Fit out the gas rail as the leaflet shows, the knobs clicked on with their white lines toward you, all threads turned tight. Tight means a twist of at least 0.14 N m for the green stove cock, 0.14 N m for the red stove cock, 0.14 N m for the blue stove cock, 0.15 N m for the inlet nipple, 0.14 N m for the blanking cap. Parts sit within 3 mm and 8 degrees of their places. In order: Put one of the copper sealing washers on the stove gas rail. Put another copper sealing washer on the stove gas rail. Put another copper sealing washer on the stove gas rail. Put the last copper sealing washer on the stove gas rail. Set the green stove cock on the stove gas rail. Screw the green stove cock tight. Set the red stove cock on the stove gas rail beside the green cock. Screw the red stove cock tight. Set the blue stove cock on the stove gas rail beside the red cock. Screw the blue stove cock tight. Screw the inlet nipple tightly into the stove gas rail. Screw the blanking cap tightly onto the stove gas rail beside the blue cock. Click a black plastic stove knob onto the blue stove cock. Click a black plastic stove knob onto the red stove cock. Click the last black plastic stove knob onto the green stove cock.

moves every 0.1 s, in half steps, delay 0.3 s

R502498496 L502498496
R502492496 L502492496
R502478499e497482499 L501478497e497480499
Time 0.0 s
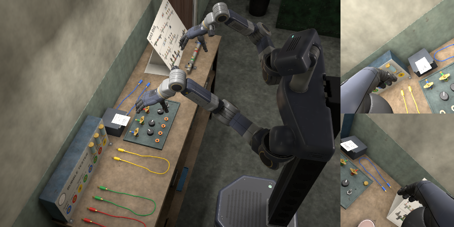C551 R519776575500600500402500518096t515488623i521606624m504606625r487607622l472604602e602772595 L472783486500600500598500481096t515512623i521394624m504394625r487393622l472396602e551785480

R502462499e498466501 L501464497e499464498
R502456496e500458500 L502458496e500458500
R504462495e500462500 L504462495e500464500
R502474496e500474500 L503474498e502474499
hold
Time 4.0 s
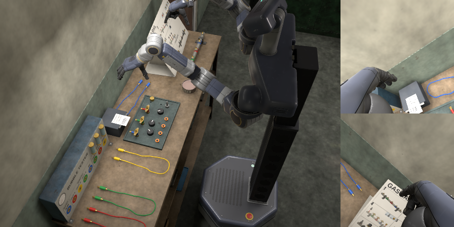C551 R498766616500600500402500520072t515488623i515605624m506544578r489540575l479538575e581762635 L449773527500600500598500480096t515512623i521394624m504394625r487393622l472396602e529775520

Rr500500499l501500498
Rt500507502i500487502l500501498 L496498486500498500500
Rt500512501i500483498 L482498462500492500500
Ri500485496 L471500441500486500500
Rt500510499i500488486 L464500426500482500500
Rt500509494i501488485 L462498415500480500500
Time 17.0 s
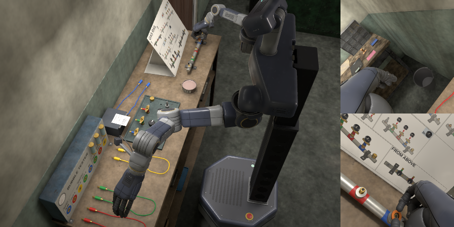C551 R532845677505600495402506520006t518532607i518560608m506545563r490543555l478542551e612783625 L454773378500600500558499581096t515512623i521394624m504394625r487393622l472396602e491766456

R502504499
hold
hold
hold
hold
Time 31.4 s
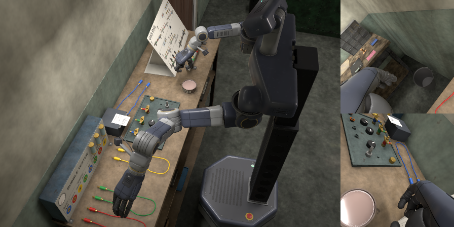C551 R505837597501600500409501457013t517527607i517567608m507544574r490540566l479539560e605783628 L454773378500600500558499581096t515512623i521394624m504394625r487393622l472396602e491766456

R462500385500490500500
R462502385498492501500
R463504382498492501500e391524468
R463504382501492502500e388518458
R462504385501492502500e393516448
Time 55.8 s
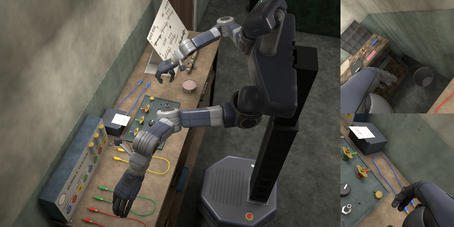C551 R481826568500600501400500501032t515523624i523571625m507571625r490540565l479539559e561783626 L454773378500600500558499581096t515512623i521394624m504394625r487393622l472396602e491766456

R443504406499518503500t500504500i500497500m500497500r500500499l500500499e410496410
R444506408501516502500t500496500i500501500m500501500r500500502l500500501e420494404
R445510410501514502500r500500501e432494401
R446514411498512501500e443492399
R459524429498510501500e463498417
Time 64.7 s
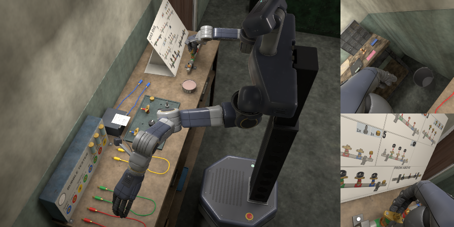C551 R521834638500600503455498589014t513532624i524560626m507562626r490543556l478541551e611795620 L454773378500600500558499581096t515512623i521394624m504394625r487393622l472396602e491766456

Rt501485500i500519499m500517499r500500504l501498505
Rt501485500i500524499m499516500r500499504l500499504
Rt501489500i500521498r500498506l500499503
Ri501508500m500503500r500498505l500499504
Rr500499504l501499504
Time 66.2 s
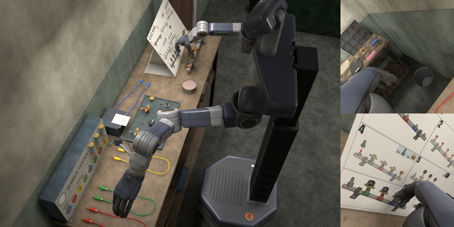C551 R505837639501600500411501546054t515512624i524581625m507581625r490540566l478539560e608784627 L454773378500600501558499581096t515512623i521394624m504394625r487393622l472396602e491766456

R550500516500500500500e537496487
R549500496t498499500e540494485
R545500477t498497500
R533500461t498496500
R514500449
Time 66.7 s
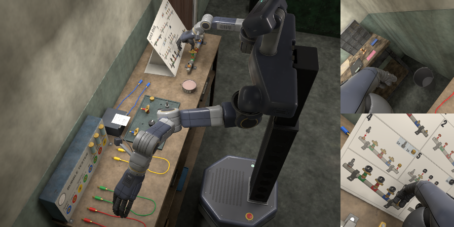C551 R512837647499600500405500530052t516515624i524581625m507581625r490540566l478539560e614782625 L454773378500600501558499581096t515512623i521394624m504394625r487393622l472396602e491766456

R491498451500500500500t501496500
R470500459
R458500474t503499501
R452500494e454498524
R458500516t503502501
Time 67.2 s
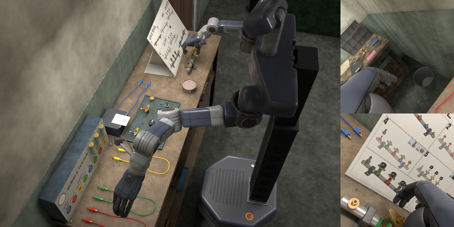C551 R518838638499600500405500530055t512511624i524581625m507581625r490540566l478539560e621784621 L455773378500600500558500581096t515512623i521394624m504394625r487393622l472396602e491766456

R467498534t503504500
R485498544t502505500
R506498548t500506500
R526498543
R542500531t497503499
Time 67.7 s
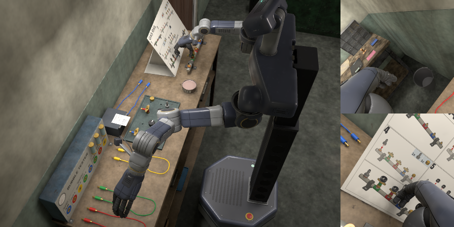C551 R507838638500600500405500530058t516508625i524581625m507581625r490540566l478539560e610784626 L454773378500600501558499581096t515512623i521394624m504394625r487393622l472396602e491766456

R548500510t496501499e538496486
R549500489t495499499e541498482
R541500471t496496500e537504480
R525500457t498495500e526504484
R505500450t500494500
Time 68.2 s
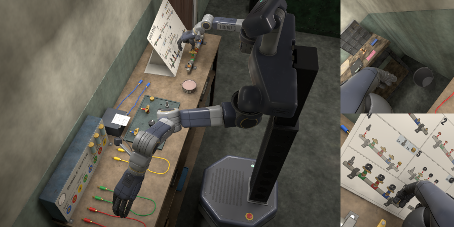C551 R513838647500600500405500530049t517517624i524581625m507581625r490540566l478539560e615783624 L454773378500600501558499581096t515512623i521394624m504394625r487393622l472396602e491766456

R485500453
R468500463t502496501
R455500480t503498501
R453500500t504500501
R459500521t504503500
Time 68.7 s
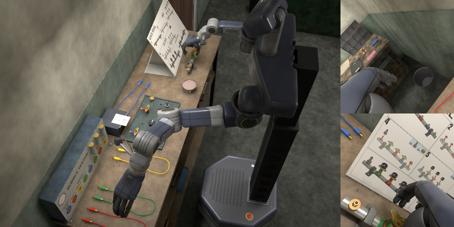C551 R517838637500600500405500530054t512512624i524581625m507581625r490540566l478539560e621785621 L455773378500600500558500581096t515512623i521394624m504394625r487393622l472396602e491766456

R474498537t503504500
R491498547t501506500e484486512
R512498547
R531500540t498505500
R545500524t496502500
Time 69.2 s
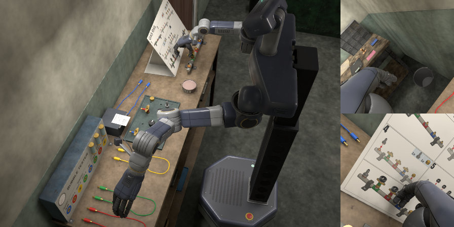C551 R506839639500600499405500530058t517508624i524581625m507581625r490540566l478539560e610786625 L454773378500600501558499581096t515512623i521394624m504394625r487393622l472396602e491766456

R553500505
R548500482t496498500
R536500464t497496500e533500482
R518500454t499495500e519502489
R499500452t500495500e502506496
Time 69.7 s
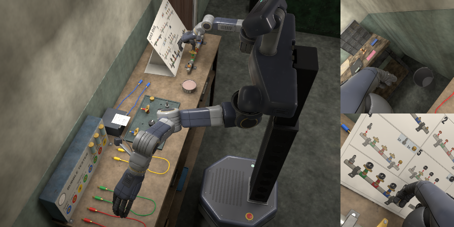C551 R514839647500600500405500530049t516517624i524581625m507581625r490540566l478539560e616784623 L454773378500600501558499581096t515512623i521394624m504394625r487393622l472396602e491766456

R478500457t502496500e483508506
R461500467t503497500e465506516
R454498486
R453498508t503501500
R462498523t503502500
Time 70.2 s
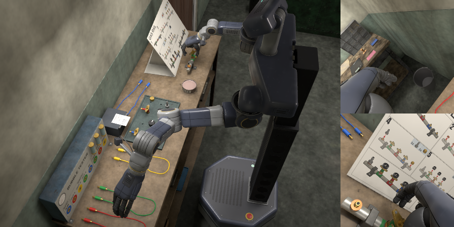C551 R517839636500600500405500530055t512511624i524581625m507581625r490540566l478539560e620786621 L455773378500600501558499581096t515512623i521394624m504394625r487393622l472396602e491766456

R476498529t502504500
R489498528
R500498526t499505500
R504498526t497506500
R506498525t494508500
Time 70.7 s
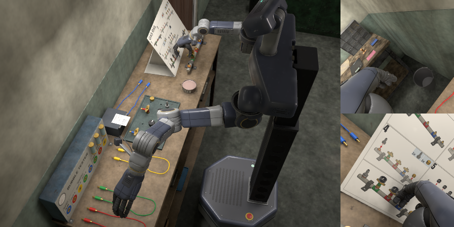C551 R506839639500600499405500530058t518508624i524581625m507581625r490540566l478539560e609786626 L454773378500600501558499581096t515512623i521394624m504394625r487393622l472396602e491766456

R508500521t491509500
Rt488509499
Rt486509499
Rt485510499
Rt484510499
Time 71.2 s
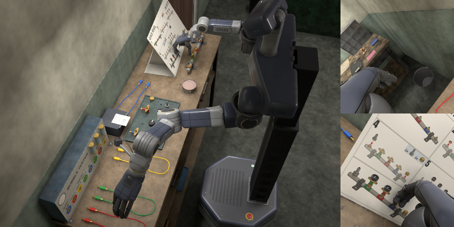C551 R506839643500600499405500530057t524509625i524581625m507581625r490540566l478539560e609785626 L454773377500600501558499581096t515512623i521394624m504394625r487393622l472396602e491766456

Rt483510498
R503500512t483510498
R501498506t482510498
R498496492t482511498
R493490485t483511497e494492506
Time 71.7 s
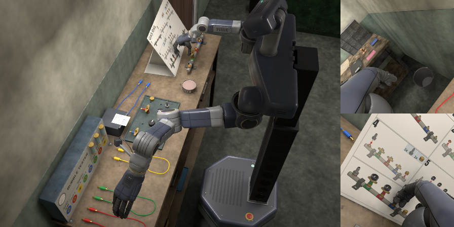C551 R506839642500600499405500531056t521511624i524581625m507581625r490540566l478539560e609786626 L454773377500600501558499581096t515512623i521394624m504394625r487393622l472396602e491766456

R498476492t487509497
R496462490t500508500i500493500m500493500
R487458468t506501501i500498500m500498500
R473464437t510504501i500497500m499497500r500500499l501501499
R461472414t506499501i500498500m500498500r500500501l501500500e453492515
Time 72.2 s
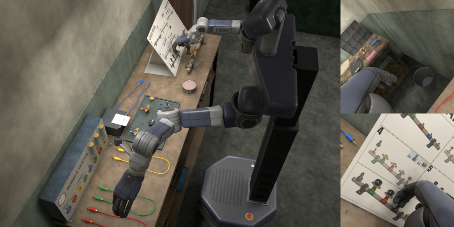C551 R504835640500600500405500531047t505519623i524581625m507581625r490540566l478539560e608783627 L454773378500600501558499581096t515512623i521394624m504394625r487393622l472396602e491766456

R456478401t503503500i500495500m500495500r500500501e438496514
R452486395i500495500m500495500e427504512
R452490395i500495500m500495500e417508506
R454492397t500503500i500498500m500498500r500500499e409508501
R454492397t500499500i500498500m500499500e403508494
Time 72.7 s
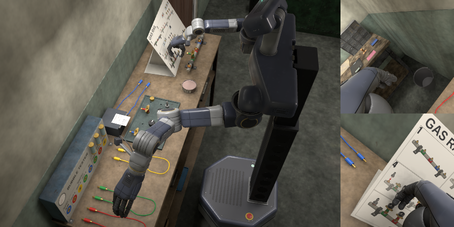C551 R495828619500600500405500530037t515522624i524574625m507574625r490540567l479539560e595782630 L454773378500600500558499581096t515512623i521394624m504394625r487393622l472396602e491766456

R454494397t500502500i500497500m500498500e397508485
R452496398t500499500i500499500m500499500e395506478
R452498398t500505499i500497499m500498499e394504469
R454500397t500499500i500501500m499500500e396502460
R454502397i500501500m500500501e397500450
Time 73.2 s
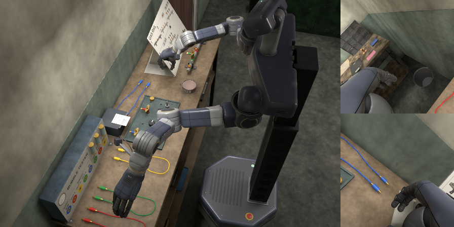C551 R481826590500600500405500530030t515524624i524569625m506570625r490540566l479539560e568784627 L454773378500600500558500581096t515512623i521394624m504394625r487393622l472396602e491766456

R454504397t500498501m500501501e402500443
R454504397e408500434
R454508397e416498427
R454514402e424498422
R461522414e442502428
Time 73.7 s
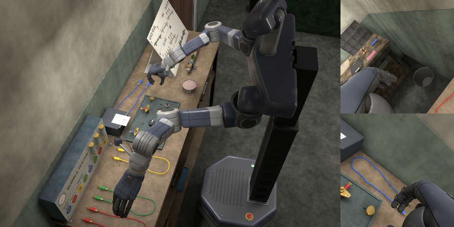C551 R469827565500600500405500530031t515524624i524570625m506570626r490540566l479539560e546784617 L454773378500600500558499581096t515512623i521394624m504394625r487393622l472396602e491766456

R477532444e467510450
R491532473
R499518494
hold
hold
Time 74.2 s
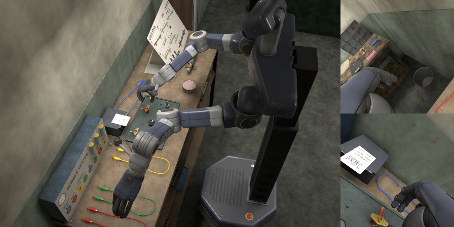C551 R457833540500600500405500530031t515524625i524570625m506570626r490540566l479539560e528786597 L454773377500600501558499581096t515512623i521394624m504394625r487393622l472396602e491766456

hold
hold
hold
R502498503
hold
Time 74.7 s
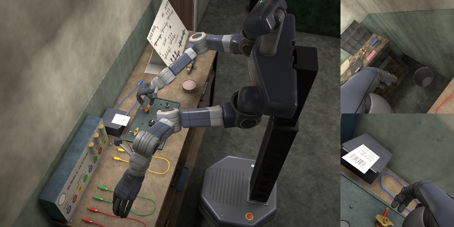C551 R457834540500600500405500530031t515524625i524570625m506570626r490540566l479539560e528786597 L454773378500600501558499581096t515512623i521394624m504394625r487393622l472396602e491766456

hold
hold
R504522502
R504546502
R502552503
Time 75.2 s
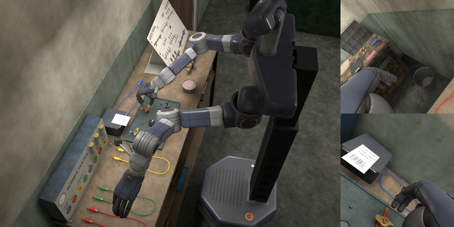C551 R457834540500600500405500530031t515524625i524570625m506570626r490540566l479539560e528786597 L454773378500600501558499581096t515512623i521394624m504394625r487393622l472396602e491766456

R501544502t500505500i500496500m500495500e506514494
R503528501t500506500m500494500
Rt500506500i500495500m500494500
Rt500505500i500495500m500494500
Rt500504500i500495500m500494500
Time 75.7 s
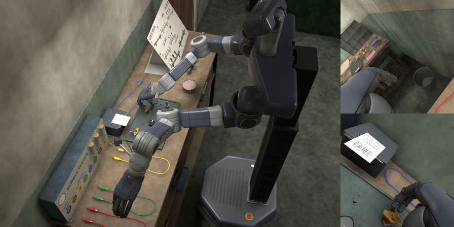C551 R457845540500600500405500530026t515526625i524568625m506568626r490540566l479539560e530790596 L454773378500600501558499581096t515512623i521394624m504394625r487393622l472396602e491766456

Rt500505500i500495500m500494500
Rt500500499i500495500m500499499
Rt500502499i500499500m500497499
Rt500509498i499498499m500495498l500501499
Rt501517496i499496498m500492497r500500497l500500498
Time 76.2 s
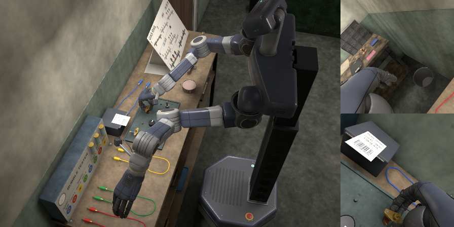C551 R457846540500600500405500530014t515531625i524561626m506560627r490540566l479539560e530791596 L454773378500600501558499581096t515512623i521394624m504394625r487393622l472396602e491766456

R503496501t502520493i499492497m499490495l501500497
R503482501r500500497l501500497
R503466505t501518494r500500497
R515452524i498492497m500490496r500500497l500500498
R529442543r500500497l500500498e520480544
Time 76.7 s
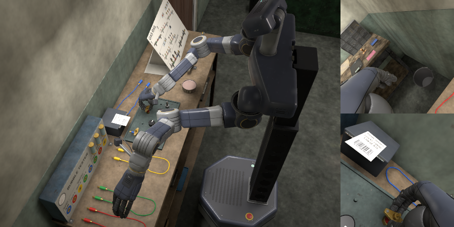C551 R457845540500600500405500530012t516533624i524560625m506560626r490540563l479539557e530791596 L454773378500600501558499581096t515512623i521394624m504394625r487393622l472396602e491766456

R543444567e539480563
R554452589r500501497l500501498e559486574
R559460597e574490575
R561468599e584492568
R561472599r500501498l500501499e591492561
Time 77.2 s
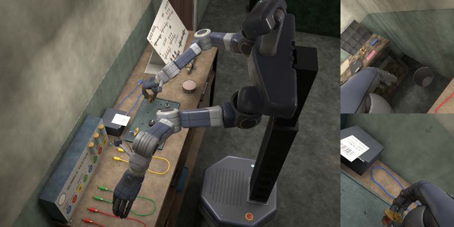C551 R464832551499600500405500530012t515533624i524560625m506560626r490540559l479539554e535787606 L454773377500600501558499581096t515512623i521394624m504394625r487393622l472396602e491766456

R562474598e599490554
R562478598e604488547
R562480601r499501499l500501499e606486536
R562480601e610488527
R562482601e610486515
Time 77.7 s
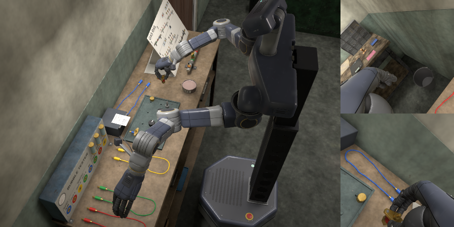C551 R482824581499600500405499530012t515533624i524560625m506560626r490542556l478541552e566784627 L454773378500600501558499581096t515512623i521394624m504394625r487393622l472396602e491766456

R562484601e606486505
R562486601e601486497
R563488600e594486489
R563490600e588486483
R562492601e575490480
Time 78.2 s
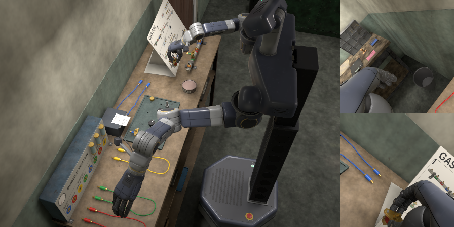C551 R498819609500600500405500530012t515533624i524560625m506560626r490542556l478542551e597780631 L454773378500600501558499581096t515512623i521394624m504394625r487393622l472396602e491766456

R562494601e566492478
R562498601502500499500e553494479
R561504599e540500480
R561512596e531504481
R557520589e523508484
